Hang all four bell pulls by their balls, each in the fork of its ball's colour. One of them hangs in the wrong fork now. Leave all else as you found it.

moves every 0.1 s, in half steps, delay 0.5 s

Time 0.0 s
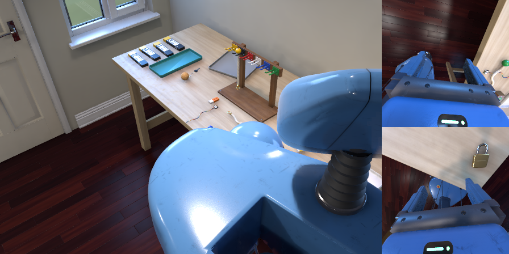C542 R621803438496600508594506466094e614759355 L521803495502599515581490558094e530765410

hold
L499488503504502500500
L499470507513504499500
L498440516523506497500
L499408522535510496500
L499384529545512498500
L498374531549514499500
L497368534552514500500
L495366535553514502500
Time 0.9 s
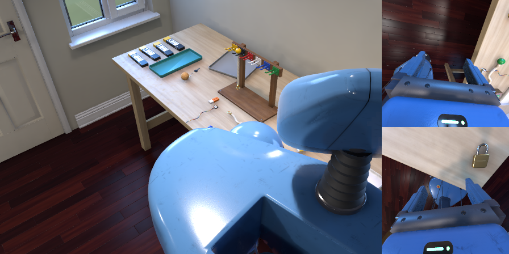C542 R621803438496600508594506466094e614759355 L521798496503598521582485556094e530765409

L497368534551512502500
L496374532549510503500
L498398525540508503500
L499430518529506501500
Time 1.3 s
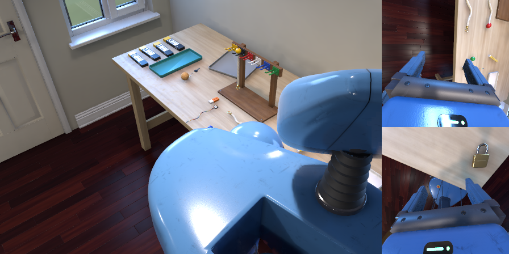C542 R621803438496600508594506466094e614759355 L520773503508585552586467539094e530765406

L498460512518502501500
hold
hold
hold
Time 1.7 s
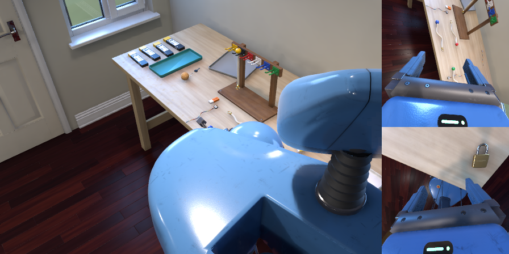C542 R621803438496600508594506466094e614759355 L520745510512560579589458518094e529765408

B500501500
B500503500
B501507499
L498500501 B502510499
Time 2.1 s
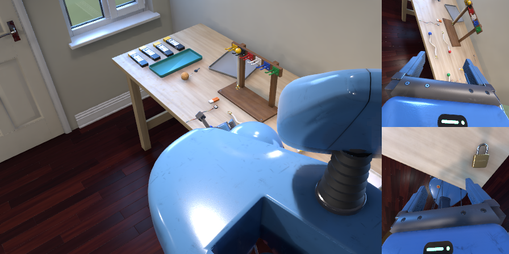C542 R621803438496600508594506466094e614759355 L519738512513552584590457512094e528765409

B502514499
B502517499
B503520498
B503523498
B503526498
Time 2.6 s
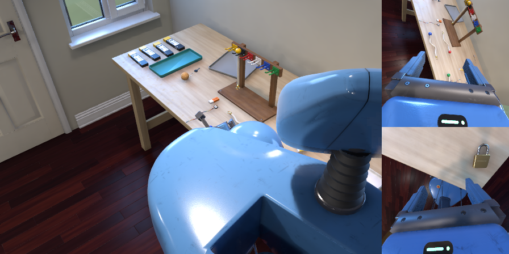C542 R620803439496600508594506466094e613759356 L519737512513552585590457512094e527765410

B504529498
B504532497
B504535497
B505538497
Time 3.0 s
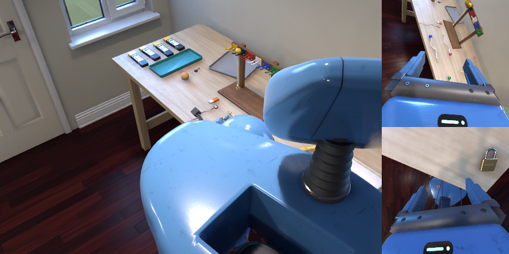C542 R616803444496600508594506465094e608759362 L515738519514552584590457511094e523765416

B506540497
B506543496
B506545496
B506548496
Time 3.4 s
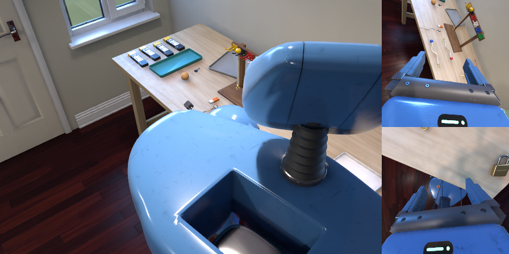C542 R609803454496600508593506465094e601759371 L508737529514552584590457511094e516765426

B507550496
B507552496
B507553496
B507555495
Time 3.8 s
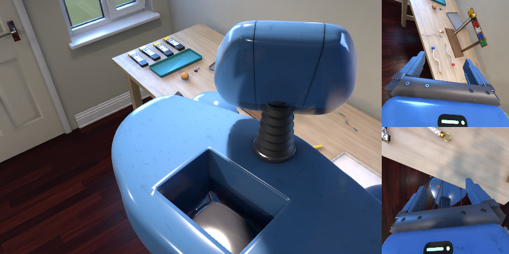C542 R599803467496600508593506464094e590759385 L499738543515552584590457510094e505765441

B508557495
B508558495
B508558495
B508560495
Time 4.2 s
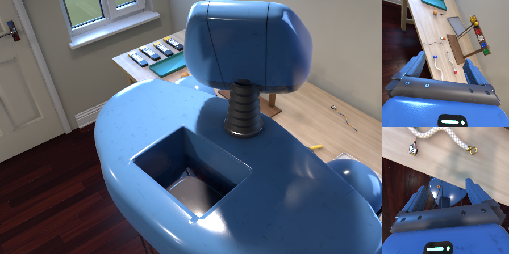C542 R587803484497600508593506463094e577759402 L488737562516552584590457509094e493765459

B508561495
B508562495
B509563495
B509563494
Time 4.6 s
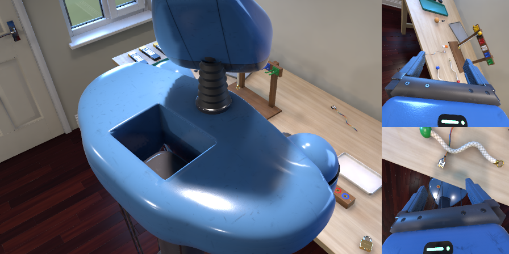C542 R573803504497600508592506461094e562759422 L476738583518552584590457507094e479765480

B508562494
B508562495
B508562495
B508562495
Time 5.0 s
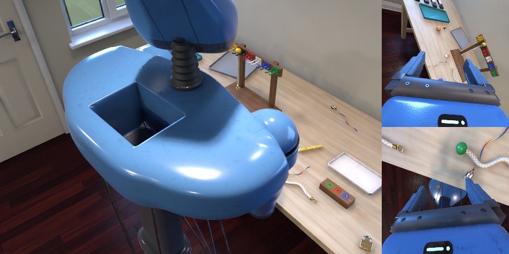C542 R559803525497600508591506460094e546759443 L463738605519552583590457506094e464765503

B508561495
L500500500 B509561495
B509560495
B508558495
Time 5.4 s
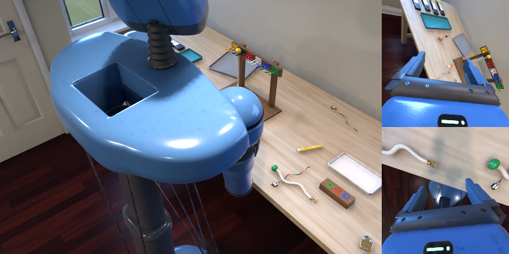C542 R545803548497600508591506458094e531759465 L450738629520552583590457505094e450765526

B507557495
B507556495
B507554496
B507552496
